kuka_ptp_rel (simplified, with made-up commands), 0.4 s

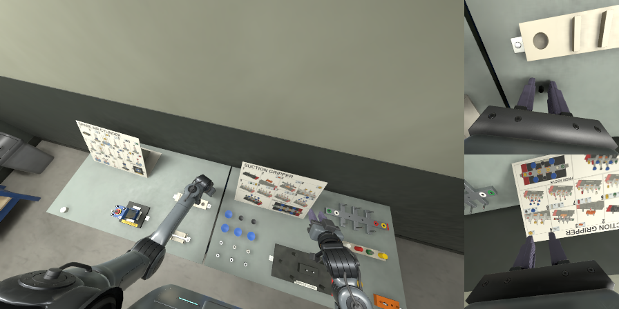R joints -38 12 11 136 -20 -51 26, 363 -300 314, 71 0 -71, 0 100 -1, 30. L joints -1 5 -9 71 -13 -69 1, 387 211 18, 0 0 -100, 33 94 0, 28. Torso joints 700. Base. Head 15 64. Camera 220 16 992, 42 11 -90, 26 -97 0

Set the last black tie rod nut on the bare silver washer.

L: PTP_REL {A1 0.09, A2 -0.02, A3 0.02, A4 -0.19, A5 -0.02, A6 0.05, A7 -0.04}
L: GRIP(7.7)
